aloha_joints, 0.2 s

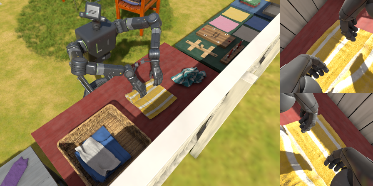R joints 123 26 -117 87 99 -53 41, 584 -75 872, -22 0 -98, 92 34 -21, 58, tips 15 10 125, 21 83 125, 4 83 126, -13 83 121, -28 86 109. L joints 124 25 -120 85 102 -51 39, 590 78 871, -22 0 -97, -92 34 21, 57, tips 15 -11 124, 21 -83 125, 4 -83 125, -12 -83 122, -28 -85 109. Torso joints 173. Base. Camera 1171 -699 1951, -42 45 -79, 72 69 2
[2.167, 0.436, -2.089, 1.491, 1.776, -0.893, 0.673, 0.60, 0.015, -0.011, 0.124, 0.021, -0.083, 0.125, 0.004, -0.083, 0.125, -0.012, -0.083, 0.122, -0.028, -0.085, 0.109, 2.149, 0.451, -2.044, 1.521, 1.727, -0.923, 0.709, 0.60, 0.015, 0.010, 0.125, 0.021, 0.083, 0.125, 0.004, 0.083, 0.126, -0.013, 0.083, 0.121, -0.028, 0.086, 0.109, 0.173, 0.000, 0.000, 0.000]

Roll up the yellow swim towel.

[2.229, 0.468, -2.154, 1.652, 1.552, -0.781, 0.889, 0.59, 0.015, -0.010, 0.124, 0.021, -0.084, 0.125, 0.004, -0.083, 0.125, -0.013, -0.083, 0.123, -0.027, -0.086, 0.109, 2.202, 0.486, -2.101, 1.675, 1.512, -0.824, 0.910, 0.60, 0.015, 0.010, 0.125, 0.021, 0.083, 0.125, 0.004, 0.083, 0.126, -0.013, 0.083, 0.121, -0.028, 0.086, 0.109, 0.173, 0.000, 0.000, 0.000]
